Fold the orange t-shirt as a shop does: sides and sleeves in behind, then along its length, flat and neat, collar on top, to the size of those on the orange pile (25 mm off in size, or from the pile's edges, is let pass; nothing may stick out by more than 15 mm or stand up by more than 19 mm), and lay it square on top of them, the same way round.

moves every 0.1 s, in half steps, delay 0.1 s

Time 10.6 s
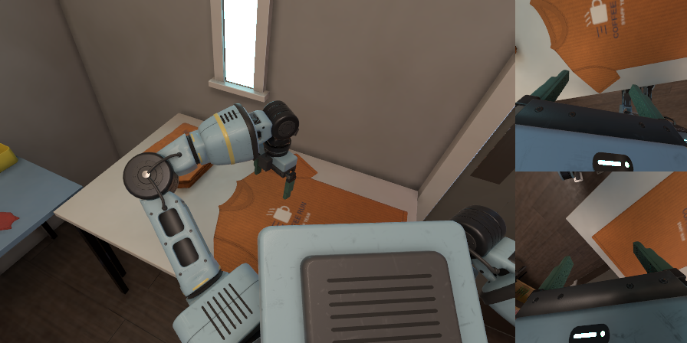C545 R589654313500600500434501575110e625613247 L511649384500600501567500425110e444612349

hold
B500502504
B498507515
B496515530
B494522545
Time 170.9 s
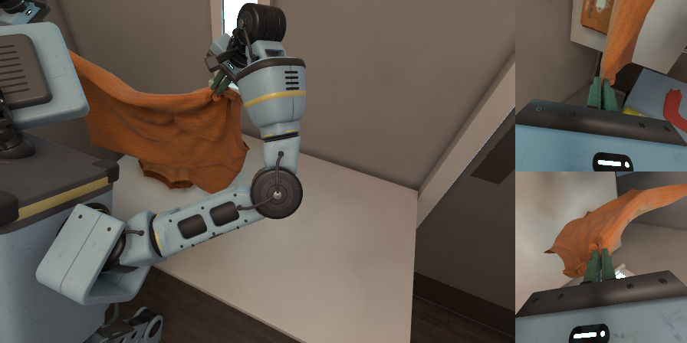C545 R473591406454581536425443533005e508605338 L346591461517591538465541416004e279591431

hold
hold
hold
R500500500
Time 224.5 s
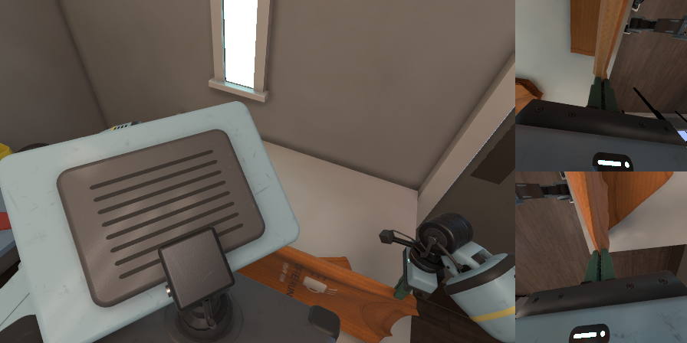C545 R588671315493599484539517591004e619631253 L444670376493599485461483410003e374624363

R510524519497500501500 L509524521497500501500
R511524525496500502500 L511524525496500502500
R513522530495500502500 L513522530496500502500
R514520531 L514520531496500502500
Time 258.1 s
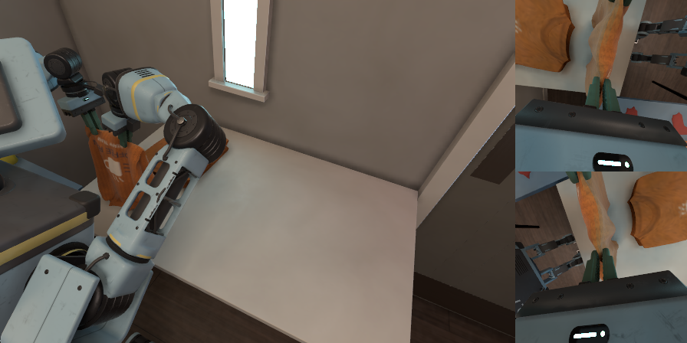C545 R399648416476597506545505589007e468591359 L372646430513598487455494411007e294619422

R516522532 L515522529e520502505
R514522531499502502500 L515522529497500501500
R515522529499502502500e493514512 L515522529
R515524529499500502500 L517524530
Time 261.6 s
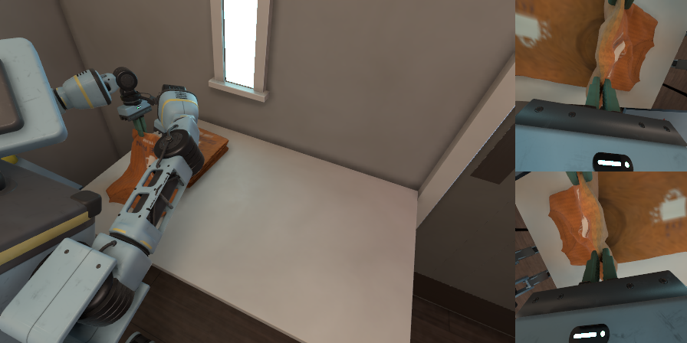C545 R417676452474597502546510588007e453619377 L390675466511598483455490411007e326629424

R496500491 L494500490 B506500500
R493500489 L493500489 B507500500
R494500487 L495500485 B508500500
R495500485 L494500483 B508499500
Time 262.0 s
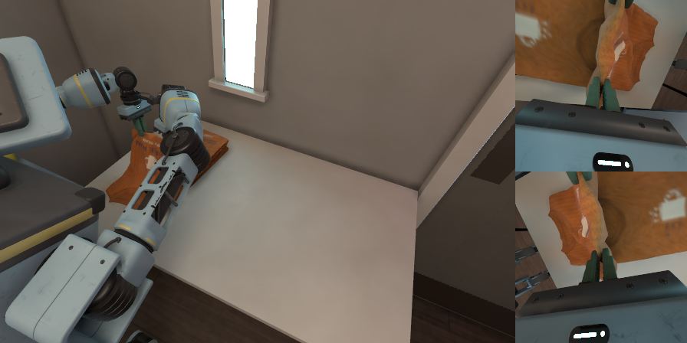C545 R417676452474597502546510588007e456618378 L390675466511598483455490411007e324629427

R494500483 L493500484 B509499500
R492500482e514486492 L492500482 B510499500
R490500481e515484490 L490500481 B511500499
R489500480e514486492 L490500481 B511500499
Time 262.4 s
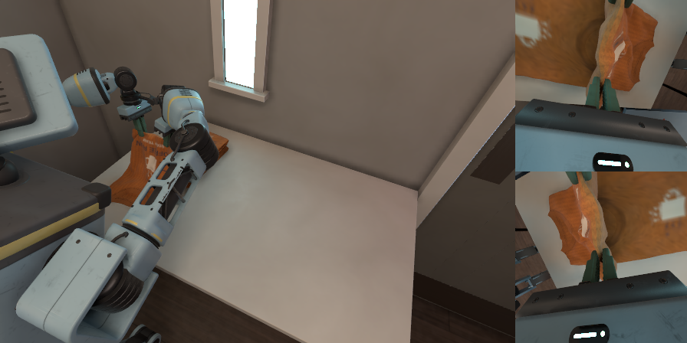C545 R417676452474597502546510588007e461615380 L390675466511598483455490411007e321630431

R490500478 L490502478 B512499500
R490498478 L489498475 B512499500
R491500476 L489500475 B513499500
R489500475 L489500475498502499500 B514499500
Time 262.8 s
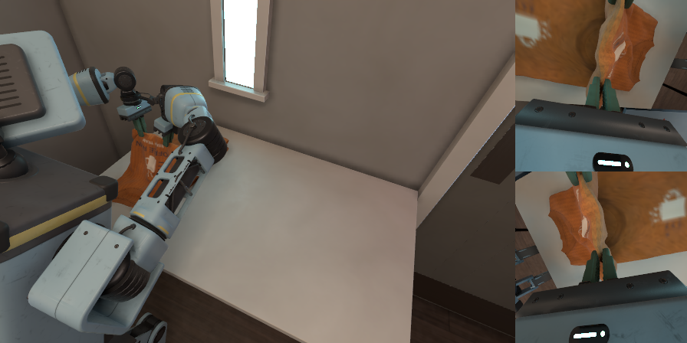C545 R417676452474597502546510588007e467613383 L390675466511598483455490411007e318631436

R487498474 L487500474 B515499500
R488500472 L488500472 B515499500
R488500472 L486500472 B515499500
R486500472 L485500471499500502500 B515499500
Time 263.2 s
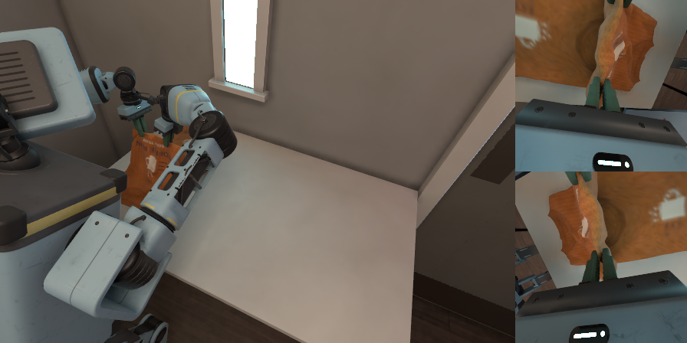C545 R417676452474597502546510588007e473610386 L390675466511598483454490412007e315631442

R486500469 L485500471 B516499499
R487500470 L486500472e476494498 B516499499
R486500472 L487500470 B517499500
R486500469 L486498469 B517499500
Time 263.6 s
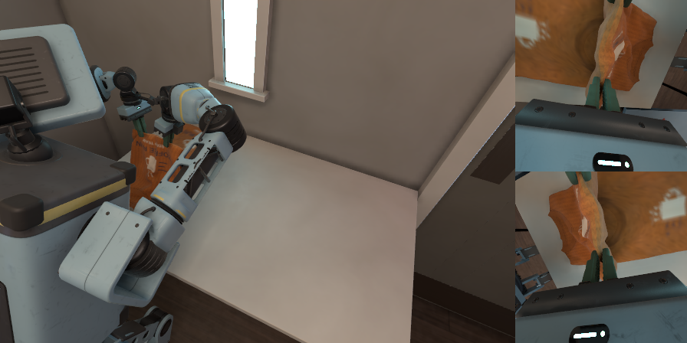C545 R417676452474597503546510588007e479608390 L390675466511598483454489412007e313631448

R486498469 L486498469 B517499500
R486500469e505484491 L486500469 B517499500
R486500469e502482492 L486500469 B517499500
R486500469 L486500469 B517499499
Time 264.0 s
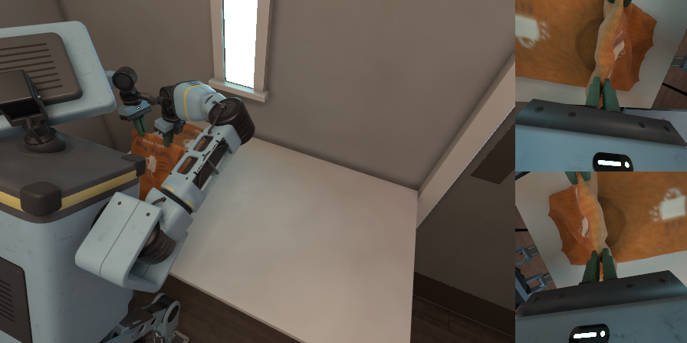C545 R417676452474597503546510588007e483606395 L390675466511598483454490412007e311631454

R486502469 L484502468 B517499499
R485498471 L486498469 B517499500
R486500469 L486500469 B517499500
R486500469 L486500469 B517499500
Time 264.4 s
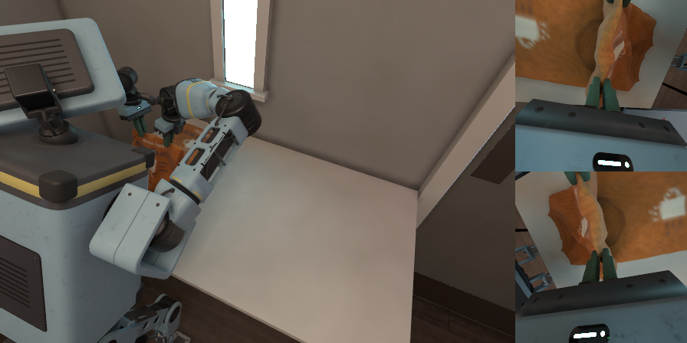C545 R417676452474597503546510588007e487603400 L390675466511598483454490412007e310632459

R487500470 L485500471 B517499500
R487500470 L485500471 B517499500
R486500472 L486500472 B516499500
R486500472 L486500472 B515499500
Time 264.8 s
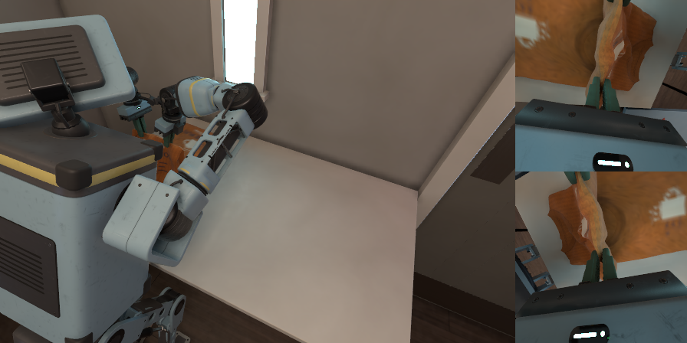C545 R418676452474596503546510588007e491601406 L390675466511598483454490412007e309633465

R486500472 L486498472e487494495 B515499500
R488500472 L488498472e487492495 B515499499
R487500474 L489500475 B514499499
R489500475 L487502474 B514499500
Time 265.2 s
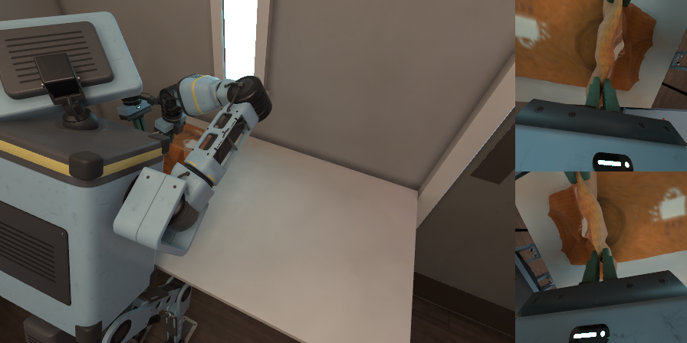C545 R418676452474596503546510588007e494598411 L390675466511598483454490412007e308632470

R489500475 L487500474 B513500500
R490500478 L488500477 B513500500
R490500478 L490500478 B512499500
R490500481 L491498479 B511499500
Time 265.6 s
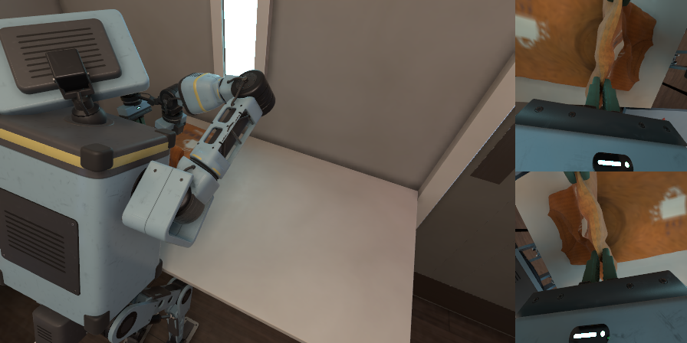C545 R418676452474596503546510588007e496597416 L390675466511598483454490412007e308632475

R490500481 L493498480 B510499500
R490500481 L492500482 B510499500
R491500483e492488498 L491500483 B509500500
R495500485 L494500487 B508500500
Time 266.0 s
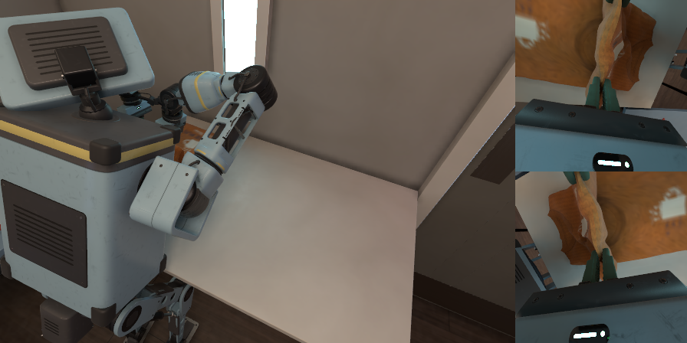C545 R418676452474596503546510588007e497595419 L390675466511598483454490412007e308632478

R495500485 L494500487 B507500500
R495500488 L494500487 B507499500
R496500491 L494500490 B506499499
R496500491 L496500491 B505500499
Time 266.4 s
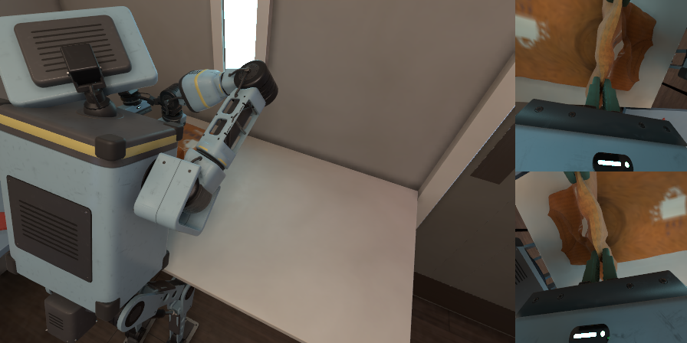C545 R418676452474596503546510588007e498593422 L390675466511598483454490412007e308632480

R497500494 L497500494 B504500500
R496498495 L496500495
R498500496 L498500496 B502500500
R500500496 L500500496
